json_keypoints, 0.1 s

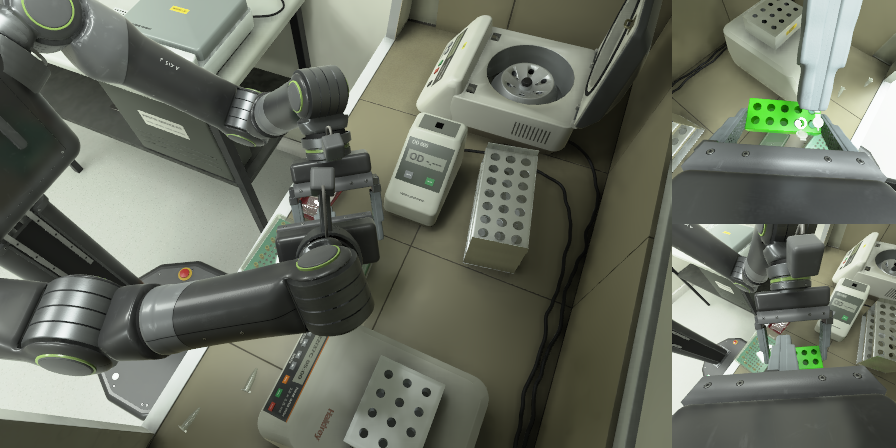R 579 162 246, -43 64 -64, 83 56 0, 0. L 590 176 170, 39 -57 -72, -83 -56 0, 100. Camera 772 -93 782, -28 41 -87, 89 44 -9
{"right": {"points": [630.0, 86.0, 323.6, 570.5, 156.7, 246.3, 587.1, 167.9, 246.3]}, "left": {"points": [543.3, 245.4, 256.8, 539.9, 143.2, 170.0, 639.6, 209.8, 170.4]}}

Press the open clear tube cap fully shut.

{"right": {"points": [630.0, 87.2, 323.6, 569.8, 157.4, 246.5, 586.7, 168.9, 246.5]}, "left": {"points": [543.1, 245.7, 256.7, 543.9, 146.0, 170.1, 635.4, 207.6, 170.4]}}
